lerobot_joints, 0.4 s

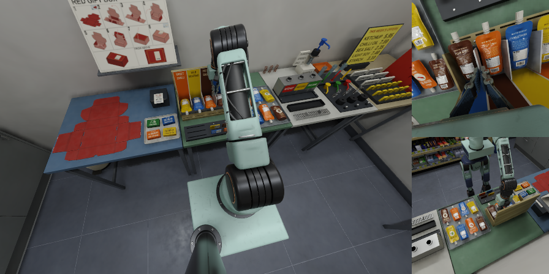R joints 2 61 -10 62 11 58 -13, 670 -83 118, 0 0 -100, 0 100 0, 3. Torso joints 438. Base. Camera -15 121 757, 49 -10 -87, -20 -98 0
{"j1.pos": 2.0, "j2.pos": 61.5, "j3.pos": -10.5, "j4.pos": 61.5, "j5.pos": 10.7, "j6.pos": 57.7, "j7.pos": -13.0, "grip.pos": 2, "t1.pos": 438.1, "forward.pos": 0.0, "left.pos": 0.0, "turn_left.pos": 0.0}

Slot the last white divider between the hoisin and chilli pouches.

{"j1.pos": 2.0, "j2.pos": 62.4, "j3.pos": -10.4, "j4.pos": 61.3, "j5.pos": 10.8, "j6.pos": 57.0, "j7.pos": -13.0, "grip.pos": 0, "t1.pos": 438.1, "forward.pos": 0.0, "left.pos": 0.0, "turn_left.pos": 0.0}
